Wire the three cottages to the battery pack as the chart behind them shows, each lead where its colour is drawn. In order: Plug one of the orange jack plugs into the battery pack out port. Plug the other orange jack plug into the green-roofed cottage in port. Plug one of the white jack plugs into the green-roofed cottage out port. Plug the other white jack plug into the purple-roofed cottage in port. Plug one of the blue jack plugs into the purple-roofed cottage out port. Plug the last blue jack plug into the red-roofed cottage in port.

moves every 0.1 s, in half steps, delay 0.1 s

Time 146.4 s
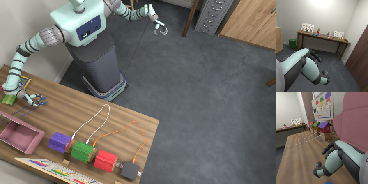C567 R338783351575562524531499405017t514518590i514558591m505536563e299759435 L541755468496553415400500505017t514481590i514440592m505463563e482784545

R429548485499500506500
R439540489499498506500
R459524491
R478512495
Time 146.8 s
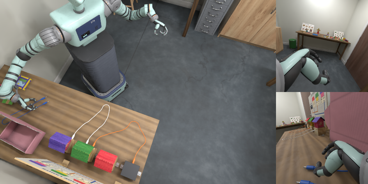C567 R323794348573564525532500405016t514519590i514559592m505536562e300760429 L541755468496553415400500505017t514481590i514440592m505463563e482784545

R490504499
R496500500
R498498500
hold
hold
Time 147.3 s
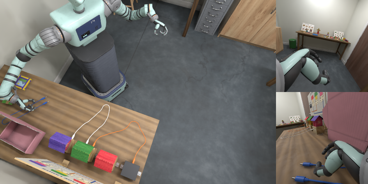C567 R320796348573564525532500405016t514519590i514559592m505536562e300760427 L541755468496553415400500505017t514481590i514440592m505463563e482784545

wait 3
R500494502
hold
hold
R504498502
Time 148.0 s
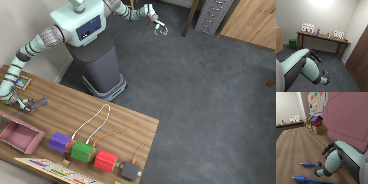C567 R320795348572564525532500405016t514519590i514559592m505536562e300760427 L541755468496553415400500505017t514481590i514440592m505463563e482784545

R509502505
R519508508
R533514514
R540520517
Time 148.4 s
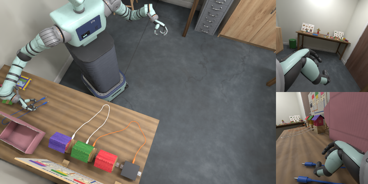C567 R323797349572564525532500405016t514519590i514559592m505536562e301761429 L541755468496553415400500505017t514481590i514440592m505463563e482784545

R538522517498498500500
R533522514
R523520511
R513518506
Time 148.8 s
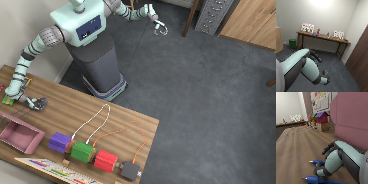C567 R331803352572565525533499406016t514519590i514559592m505536562e304766433 L541755468496553415400500505017t514481590i514440592m505463563e482784545

R509516505
R505512505
R504506502
hold
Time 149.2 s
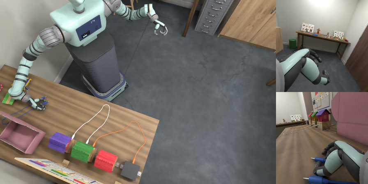C567 R333806353572564525533499406016t514519590i514559592m505536562e305768434 L541755468496553415400500505017t514481590i514440592m505463563e482784545

Ri499501500
Rt500504500i500495500
hold
hold
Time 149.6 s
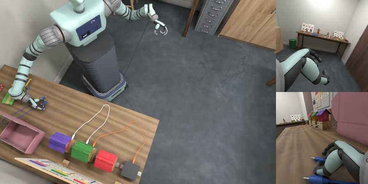C567 R333806353572565525533499406014t515520590i514558591m505536562e305768434 L541755468496553415400500505017t514481590i514440592m505463563e482784545

Rt499503500i500496500
Ri500496500
Rt499498500i500496500
Ri501496500
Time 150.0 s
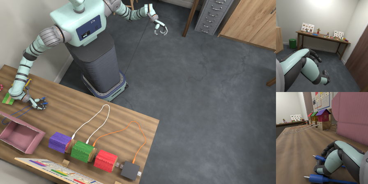C567 R333806353572565525533499406009t515523590i515553591m505536562e305768434 L541755468496553415400500505017t514481590i514440592m505463563e482784545

Ri501496500
Ri500496501
Rt499498501i500496501
Ri500495500
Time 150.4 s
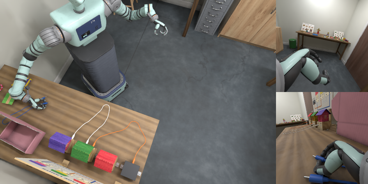C567 R333806353572565524533499406008t515522590i515549592m505536562e305768434 L541755468496553415400500505017t514481590i514440592m505463563e482784545

Ri500495500
Ri501495500
Rt499502500i500498499
Rt500509497i502493495m500500498
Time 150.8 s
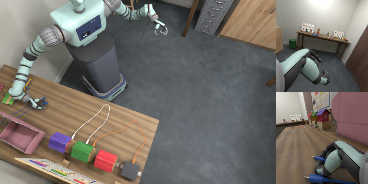C567 R333806353572565525533499406006t515522590i516544592m505536562e305768434 L541755468496553415400500505017t514481590i514440592m505463563e482784545

Rt500514495i502489492m500500497
R500498500t501514495i502489492
R500492500t500512494m500500497
R500486500i502488491
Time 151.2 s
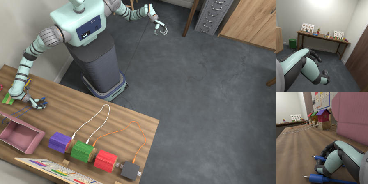C567 R333806353572565525533499406003t515525590i516544591m505537561e305768434 L541755468496553415400500505017t514481590i514440592m505463563e482784545

R500480502t500507496i502491494m500500497
R500474502i502491494
R500464502m500500497
R500462500e492488503
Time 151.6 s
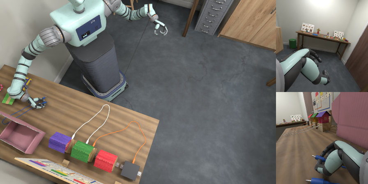C567 R333801353572565525533499406003t515526590i516545592m505538557e304766435 L541755468496553415400500505017t514481590i514440592m505463563e482784545

R500470500i502490493m500500498e494492501
R500480502t500506497i502491494m500500498e496494502
Rt500504498i502492495m500500498
Rt500502498i501494496m500500498
